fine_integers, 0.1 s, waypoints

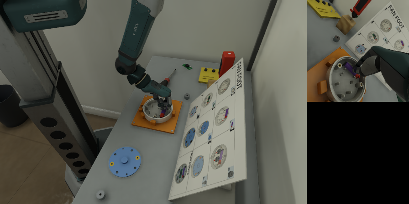R 369 -179 48, 6 -11 -99, 88 -46 11, 0, tips 14 42 124, 18 50 125, 6 44 72. Base. Camera 248 -704 632, 11 69 -71, 98 -21 -5
36939,-17861,4791,25788,15630,-52,0,1431,4166,12402,1752,5005,12530,588,4367,7242,0,0,0

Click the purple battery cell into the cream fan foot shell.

36912,-17879,4135,25836,15551,-69,0,1490,4343,12306,1750,4780,12416,588,4367,6950,0,0,1
